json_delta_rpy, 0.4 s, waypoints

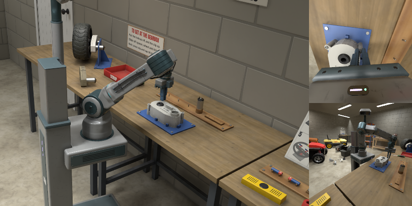R 471 70 82, 0 0 -100, 93 38 0, 8. Base. Camera -498 -1463 888, 47 78 -42, 87 -48 7

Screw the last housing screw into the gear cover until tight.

{"arm": {"position": {"x": 0.2, "y": -1.1, "z": 0.6}, "rotation": {"roll": 0.0, "pitch": -0.1, "yaw": -53.7}, "grip": 0.00}, "base": {"forward": 0.1, "left": 0.0, "turn_left": 0.0}}
